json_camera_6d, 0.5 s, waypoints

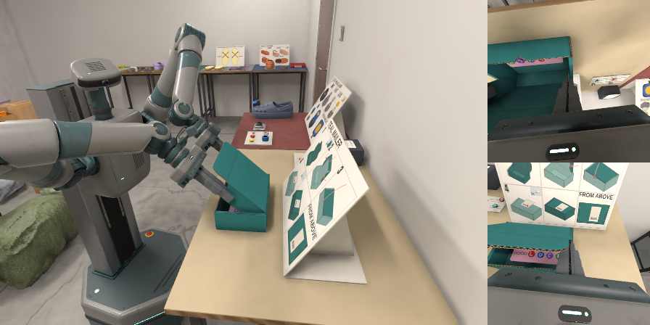R -42 95 754, 75 62 22, -17 50 -85, 2. L -15 -1 933, 75 63 22, 9 -43 90, 2. Base. Camera 1367, -4 -89 -46
{"right": {"position": [-0.042, 0.095, 0.754], "rotation": [0.639, -0.603, -0.478, -0.168, 0.497, -0.851], "gripper": 0.002}, "left": {"position": [-0.015, -0.001, 0.933], "rotation": [-0.658, 0.651, 0.378, 0.094, -0.428, 0.899], "gripper": 0.002}, "base": [0.000, 0.000, 0.000]}

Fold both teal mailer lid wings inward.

{"right": {"position": [-0.049, 0.108, 0.761], "rotation": [0.539, -0.688, -0.486, -0.147, 0.492, -0.858], "gripper": 0.000}, "left": {"position": [-0.021, 0.012, 0.942], "rotation": [-0.542, 0.726, 0.423, 0.113, -0.435, 0.893], "gripper": 0.000}, "base": [0.000, 0.000, -0.001]}
